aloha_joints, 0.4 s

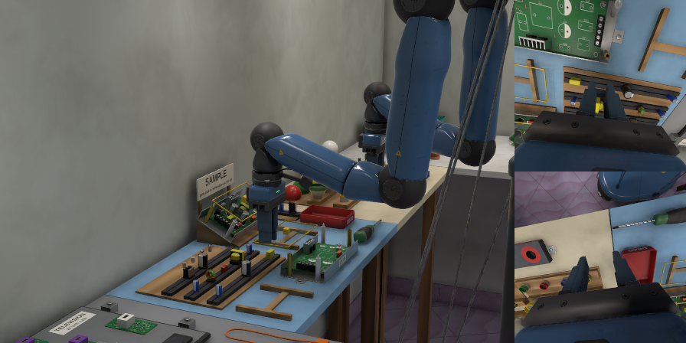R joints 17 -6 120 0 -114 -23, 370 -305 119, 0 0 -100, -9 100 0, 45. L joints -2 -1 109 0 -108 7, 422 206 87, -1 1 -100, -9 100 1, 19. Torso joints 750. Base. Camera -392 1637 650, 49 -84 -24, -86 -50 -1
[-0.034, -0.021, 1.896, -0.008, -1.881, 0.117, 0.20, 0.301, -0.107, 2.090, 0.003, -1.984, -0.393, 0.48, 0.750, 0.000, 0.000, 0.000]

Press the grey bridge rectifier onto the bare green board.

[-0.274, -0.102, 1.947, 0.001, -1.853, 0.360, 0.00, 0.301, -0.107, 2.089, 0.003, -1.984, -0.392, 0.48, 0.750, 0.000, 0.000, 0.000]
